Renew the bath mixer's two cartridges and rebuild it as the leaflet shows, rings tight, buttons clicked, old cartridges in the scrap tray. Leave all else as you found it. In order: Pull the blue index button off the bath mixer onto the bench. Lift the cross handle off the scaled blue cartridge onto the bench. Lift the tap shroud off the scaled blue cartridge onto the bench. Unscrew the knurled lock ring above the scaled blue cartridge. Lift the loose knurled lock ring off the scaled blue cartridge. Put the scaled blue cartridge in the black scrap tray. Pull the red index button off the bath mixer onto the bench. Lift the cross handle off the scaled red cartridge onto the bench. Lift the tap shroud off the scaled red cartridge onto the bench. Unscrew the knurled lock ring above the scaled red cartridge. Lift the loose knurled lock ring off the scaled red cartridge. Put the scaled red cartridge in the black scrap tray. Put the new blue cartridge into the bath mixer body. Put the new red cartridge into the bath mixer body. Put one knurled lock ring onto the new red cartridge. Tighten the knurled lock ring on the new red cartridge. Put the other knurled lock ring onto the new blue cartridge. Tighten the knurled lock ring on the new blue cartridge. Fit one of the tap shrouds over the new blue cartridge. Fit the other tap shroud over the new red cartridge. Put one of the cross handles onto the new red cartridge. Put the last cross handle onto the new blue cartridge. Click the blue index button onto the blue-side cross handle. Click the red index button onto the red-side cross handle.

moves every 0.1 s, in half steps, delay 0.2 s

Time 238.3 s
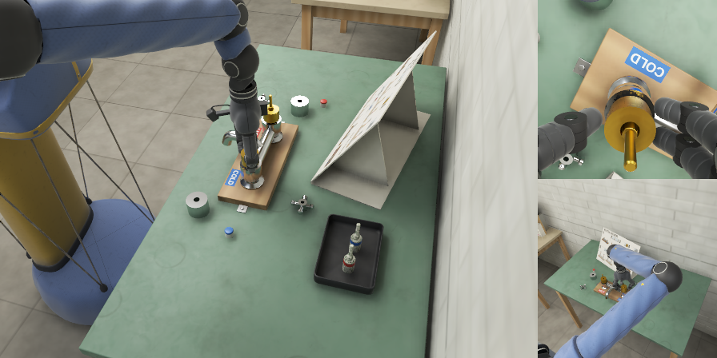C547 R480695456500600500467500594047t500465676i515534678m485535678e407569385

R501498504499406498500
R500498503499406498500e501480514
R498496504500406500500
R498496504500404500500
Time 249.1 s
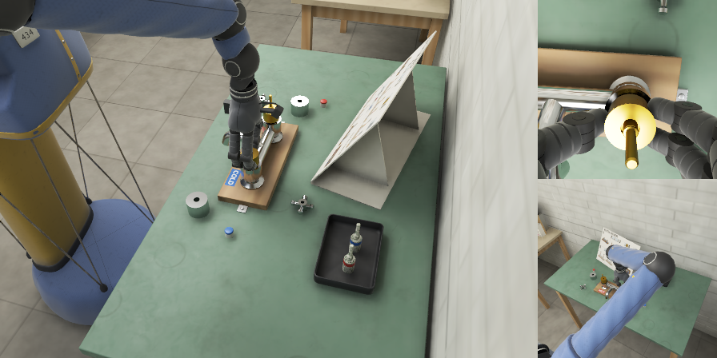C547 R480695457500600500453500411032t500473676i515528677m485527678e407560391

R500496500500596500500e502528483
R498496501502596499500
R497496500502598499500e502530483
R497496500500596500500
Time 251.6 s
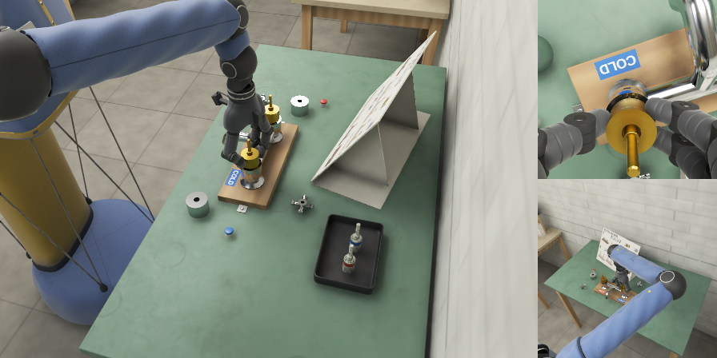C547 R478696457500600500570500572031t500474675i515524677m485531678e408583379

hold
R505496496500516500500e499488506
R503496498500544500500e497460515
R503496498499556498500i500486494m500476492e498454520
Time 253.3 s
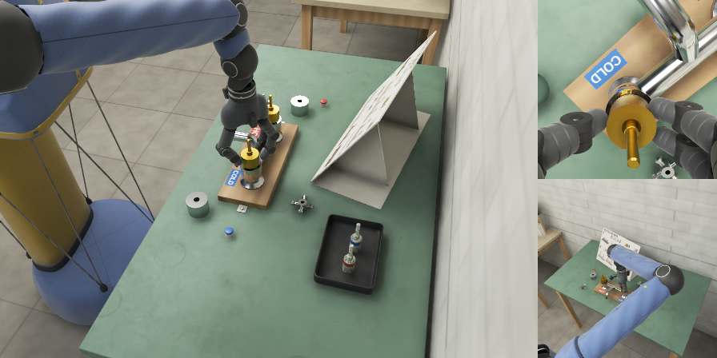C547 R479693456500600500587500550044t500468676i515531677m485537678e406572382

R466422486498436501500i500504500
R446446471498434501500i500499500
R429482459500434500500
R421514455500432500500e436502449
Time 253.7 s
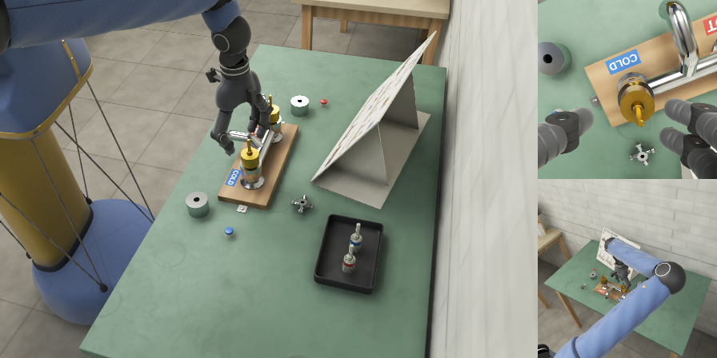C547 R474677453501600500558500582064t500457677i515544678m485543678e396562379

R424538459498432501500
R433552464498432501500
R441566468498432501500
R449574474498434501500e481538469
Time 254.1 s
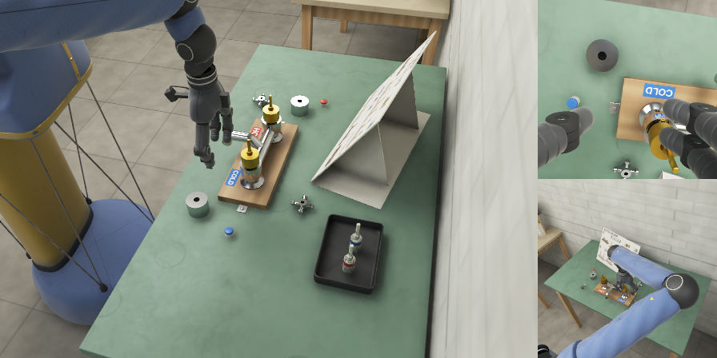C547 R457681443501600500509500600063t500457677i515542678m485542678e383564368

R463576483498438501500e493536478
R474568490498448501500e502536483
R486552496500470500500e504530489
R494530499e504522492
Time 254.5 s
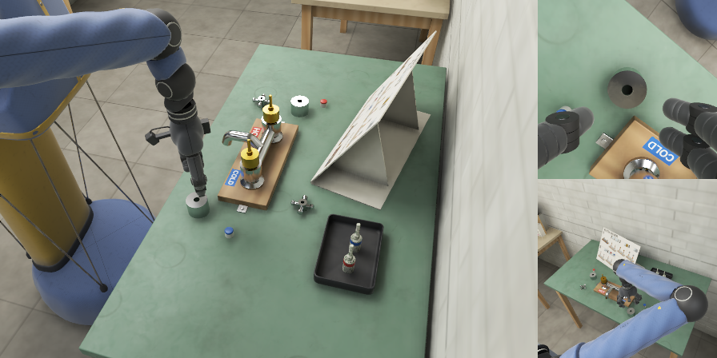C547 R448698438500600500461500592063t500457677i515542678m485542678e382572363

R496512501500498500500
hold
hold
hold
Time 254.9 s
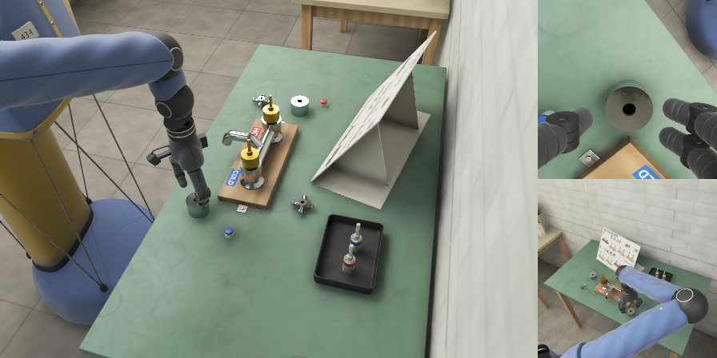C547 R447705437500600500452500588063t500457677i515542678m485542678e382574363

hold
R500512503
R500528503
R498538504e511544491
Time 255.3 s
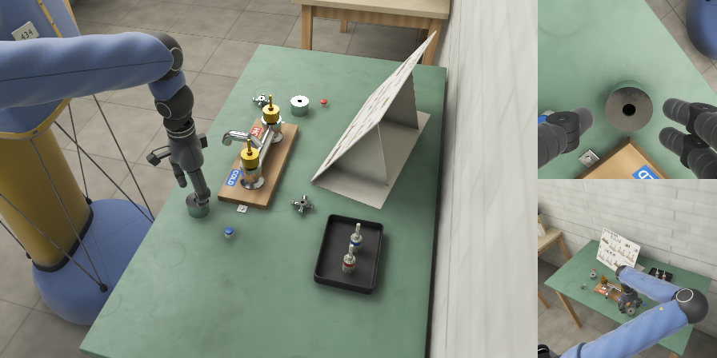C547 R447706437500600500452500588063t500457677i515542678m485542678e383575363

R498540501e508558484
R498534501e506546488
R498522501e505528493
R498510504e502514496
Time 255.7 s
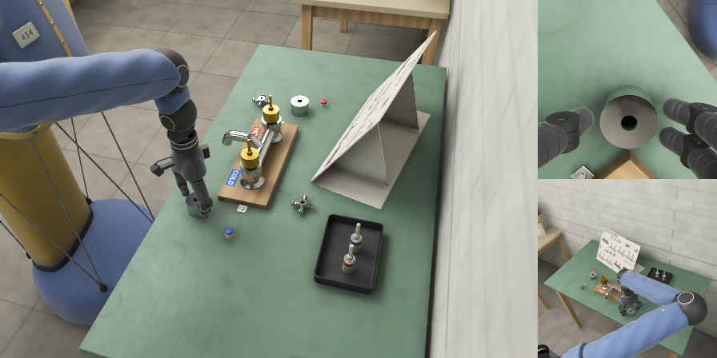C547 R447715437499600500452499588063t500457677i515542678m485542678e385584361

hold
hold
R498496501
hold
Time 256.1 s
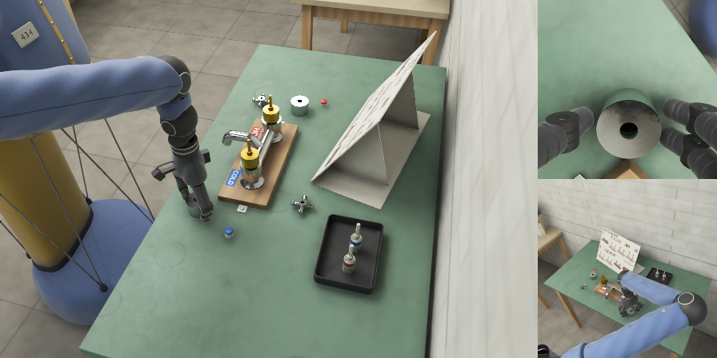C547 R447716437500600500452500588063t500457677i515542678m485542678e386585361

hold
Rt500508500i500492501m500491500
Rt500512500i500488501m500488500
Rt500501500i500499500m500499500
Rt500508498i500494498m500494498
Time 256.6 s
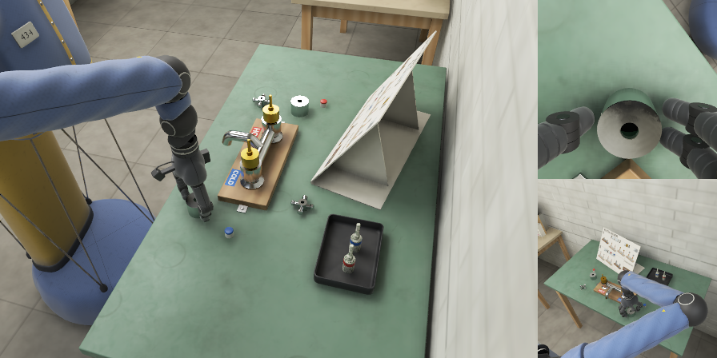C547 R447716437500600500452500588055t500461677i515538678m485538679e386585361

Rt500518495i500487496m500487496
Rt500528491i500479495m500478494
R498488501t500526491i500479495
R500472503t500526491i500478494m500478494
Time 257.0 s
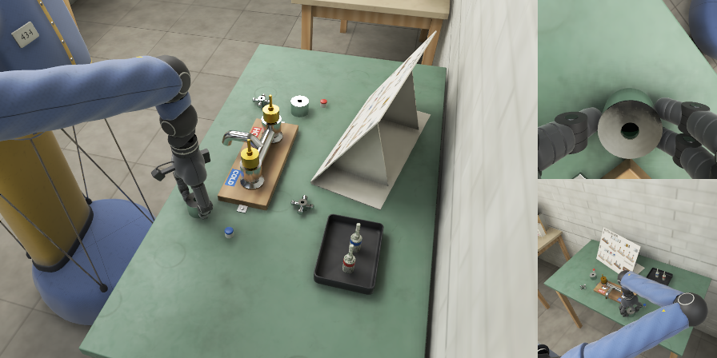C547 R447716437500600500452500588044t500467676i515534677m485533677e386585361

R501450504
R506428508
R518416513e493454513
R533414522
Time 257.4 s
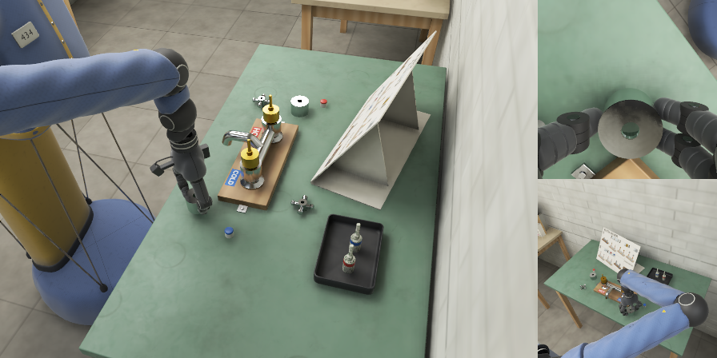C547 R447709437500600500452500588043t500467676i515533678m485533677e383581361

R545414531
R552418533
R555422533e530458540
R556424535e530456545
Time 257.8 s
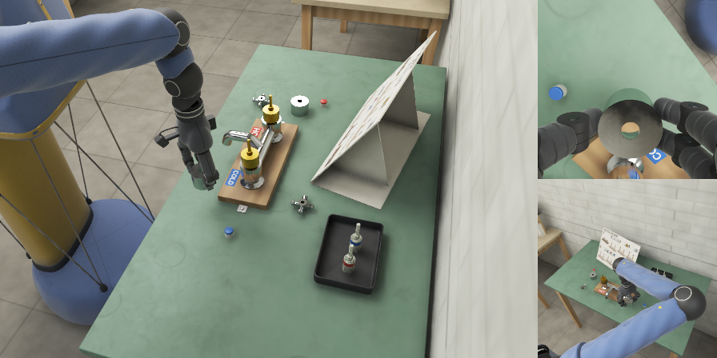C547 R455690442500600500452500588043t500467676i515533678m485533677e387570367

R558426538e532462546
R562430540e530448558
R561444538e531440565
R557462536e532460556
